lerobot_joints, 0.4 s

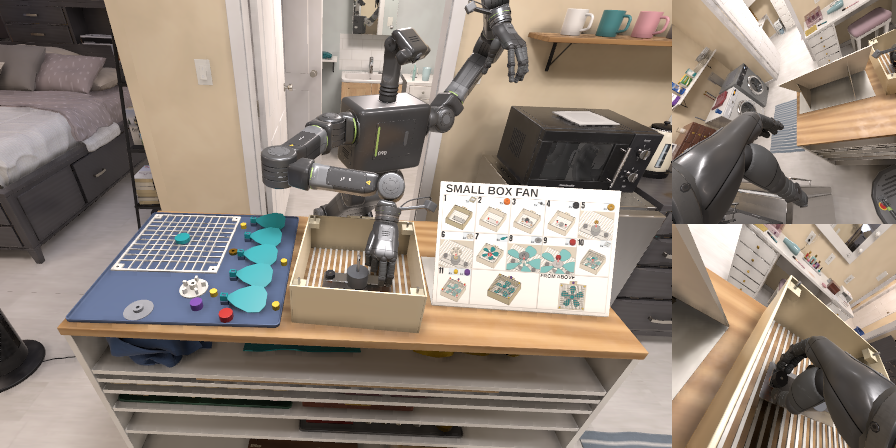R joints 92 50 -91 104 52 -87 89, 549 -274 36, 0 -1 -100, 83 -56 1, 29, tips 15 25 124, 24 69 126, 7 70 125, -10 41 62, -22 40 56. L joints 17 136 47 105 133 -92 43, 262 239 442, 0 0 -100, -100 0 0, 96, tips 15 12 123, 21 -106 124, 4 -106 125, -13 -107 122, -28 -104 102. Torso joints 273. Base. Camera 1128 -680 640, -76 35 -55, 40 92 3
{"right_j1.pos": 92.4, "right_j2.pos": 50.3, "right_j3.pos": -90.9, "right_j4.pos": 103.6, "right_j5.pos": 51.6, "right_j6.pos": -87.4, "right_j7.pos": 88.6, "right_grip.pos": 31, "right_thumb_x.pos": 14.5, "right_thumb_y.pos": 25.2, "right_thumb_z.pos": 124.2, "right_index_x.pos": 24.0, "right_index_y.pos": 69.2, "right_index_z.pos": 125.8, "right_middle_x.pos": 6.5, "right_middle_y.pos": 69.8, "right_middle_z.pos": 125.2, "right_ring_x.pos": -9.9, "right_ring_y.pos": 40.9, "right_ring_z.pos": 62.2, "right_little_x.pos": -22.0, "right_little_y.pos": 39.6, "right_little_z.pos": 56.0, "left_j1.pos": 17.3, "left_j2.pos": 135.5, "left_j3.pos": 47.1, "left_j4.pos": 104.8, "left_j5.pos": 133.2, "left_j6.pos": -91.8, "left_j7.pos": 42.9, "left_grip.pos": 100, "left_thumb_x.pos": 15.0, "left_thumb_y.pos": 12.0, "left_thumb_z.pos": 123.1, "left_index_x.pos": 21.1, "left_index_y.pos": -105.6, "left_index_z.pos": 124.2, "left_middle_x.pos": 4.0, "left_middle_y.pos": -106.2, "left_middle_z.pos": 125.3, "left_ring_x.pos": -12.6, "left_ring_y.pos": -106.9, "left_ring_z.pos": 121.5, "left_little_x.pos": -28.2, "left_little_y.pos": -104.4, "left_little_z.pos": 102.2, "t1.pos": 273.3, "forward.pos": 0.0, "left.pos": 0.0, "turn_left.pos": 0.0}

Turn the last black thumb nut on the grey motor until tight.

{"right_j1.pos": 93.6, "right_j2.pos": 58.4, "right_j3.pos": -91.3, "right_j4.pos": 105.0, "right_j5.pos": 58.6, "right_j6.pos": -67.0, "right_j7.pos": 58.5, "right_grip.pos": 30, "right_thumb_x.pos": 14.7, "right_thumb_y.pos": 25.7, "right_thumb_z.pos": 124.2, "right_index_x.pos": 24.0, "right_index_y.pos": 69.3, "right_index_z.pos": 125.8, "right_middle_x.pos": 6.6, "right_middle_y.pos": 69.0, "right_middle_z.pos": 125.2, "right_ring_x.pos": -9.9, "right_ring_y.pos": 40.8, "right_ring_z.pos": 65.5, "right_little_x.pos": -21.1, "right_little_y.pos": 39.7, "right_little_z.pos": 58.9, "left_j1.pos": 17.3, "left_j2.pos": 135.8, "left_j3.pos": 47.2, "left_j4.pos": 104.4, "left_j5.pos": 133.4, "left_j6.pos": -92.1, "left_j7.pos": 42.8, "left_grip.pos": 100, "left_thumb_x.pos": 15.0, "left_thumb_y.pos": 12.0, "left_thumb_z.pos": 123.1, "left_index_x.pos": 21.1, "left_index_y.pos": -105.7, "left_index_z.pos": 124.2, "left_middle_x.pos": 4.0, "left_middle_y.pos": -106.2, "left_middle_z.pos": 125.3, "left_ring_x.pos": -12.6, "left_ring_y.pos": -106.9, "left_ring_z.pos": 121.5, "left_little_x.pos": -28.2, "left_little_y.pos": -104.4, "left_little_z.pos": 102.2, "t1.pos": 271.3, "forward.pos": 0.0, "left.pos": 0.0, "turn_left.pos": 0.0}
